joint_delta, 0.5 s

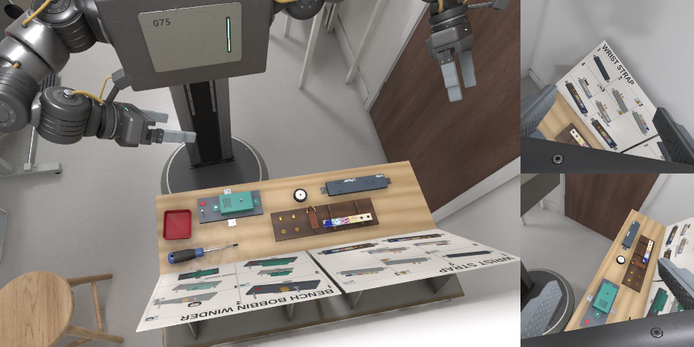R joints 81 46 -49 143 -59 21 -109, 332 -77 401, -13 80 -59, 79 44 42, 110. L joints 32 107 9 142 -78 -7 2, 412 508 484, 79 19 -58, 47 -80 38, 110. Torso joints 771. Base. Camera 753 -26 1002, -41 15 -90, 23 97 5

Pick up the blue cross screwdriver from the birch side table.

R497495491502499477568458 L614449343494540477368460 B500500500
